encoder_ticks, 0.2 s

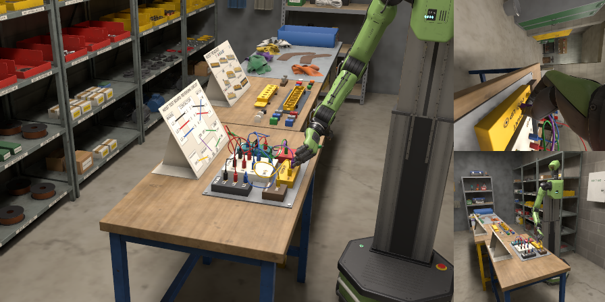R joints -10 21 76 -11 -33, 448 -375 865, 39 -59 -70, 85 53 2, 1, tips 17 35 125, 16 56 126, 7 45 63, -10 43 56. Torso joints 922. Base. Camera 2150 201 1676, -82 -41 -40, -46 89 1
1933,2285,2909,1924,1669,1,17,35,125,16,56,126,7,45,63,-10,43,56,922,0,0,2048

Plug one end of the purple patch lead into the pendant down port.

1937,2285,2896,1927,1669,0,20,64,113,22,26,111,6,45,62,-10,42,56,922,0,0,2048
